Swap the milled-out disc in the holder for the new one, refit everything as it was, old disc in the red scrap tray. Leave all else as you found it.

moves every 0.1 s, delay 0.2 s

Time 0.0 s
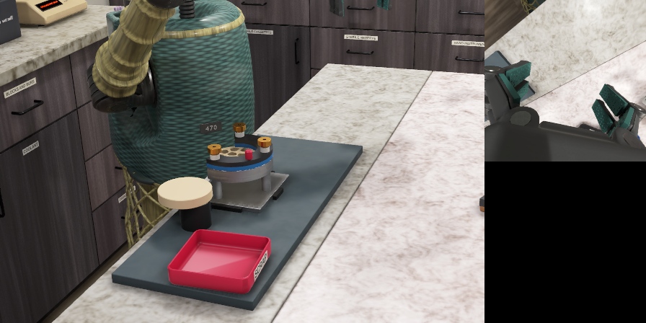C524 R562605705500600500594500534112e455573656

hold
R500499500
Re500502502
Re500505503
Re501507504
Re501508505
Re501511506
R500499500e501512507
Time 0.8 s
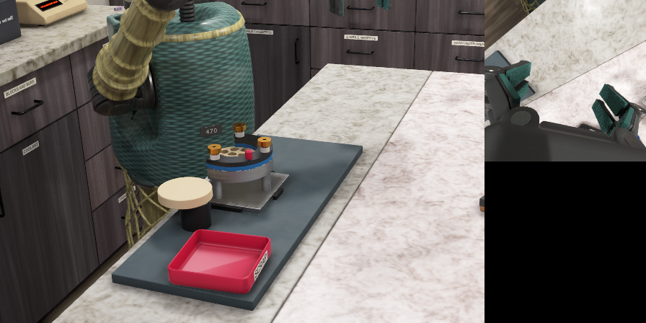C524 R562605704500600500594500534112e455576658

Re501513508
Re501513508
Re502513508
Re502513508
Re502513508
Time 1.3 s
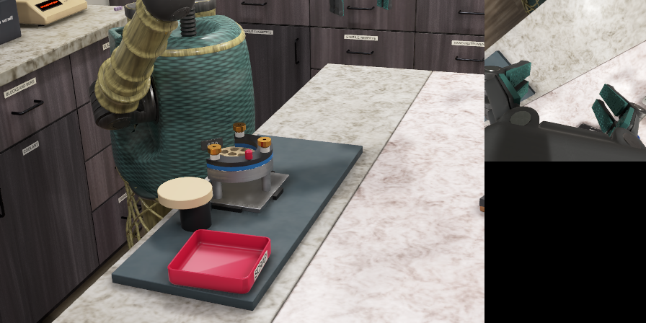C524 R562605705500600500594500535112e455582661

Re502511507
R500500501e502510506
R500501501e501508505
Re501506504
hold
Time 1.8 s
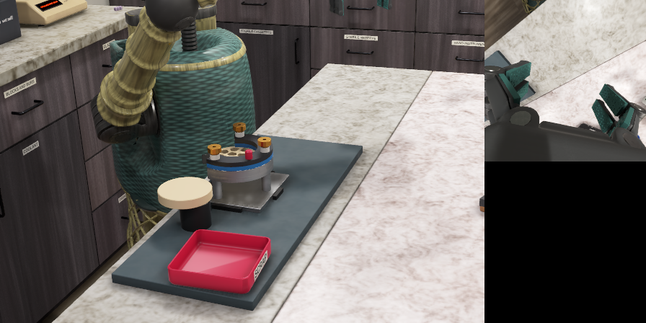C524 R562605705500600500594500534112e456589665

hold
hold
hold
hold
R494500492500511500500e484486508
R486498484500525500500e471478511
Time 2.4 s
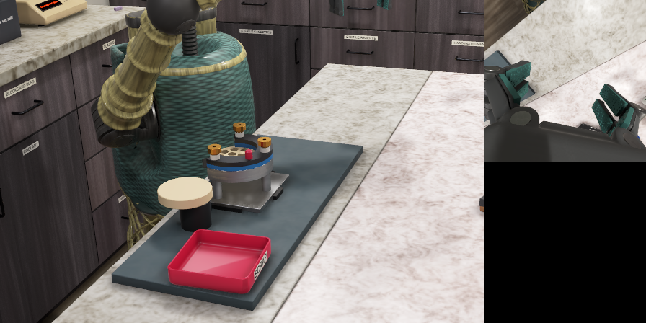C524 R562605705500600500594500534112e456590666

R476495475500539500500e464479507
R472495466500550500500e459481504
R470496462500556500500e457481506
R468495464500557500500e459484507
R470495467500553500500e465489505
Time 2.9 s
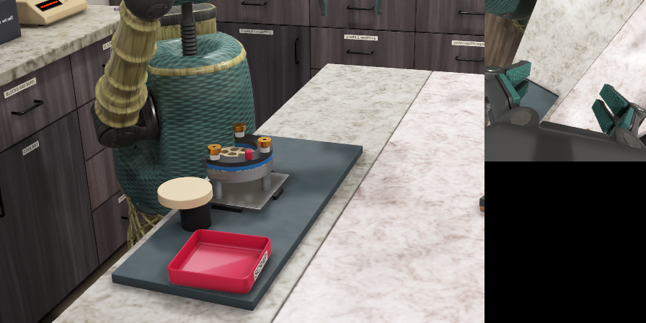C524 R552604691500600500595500470112e437579669

R474496468500548500500
R474496468499548500500
R471495466499553501500
R468495464500556500500
R469496463500557500500
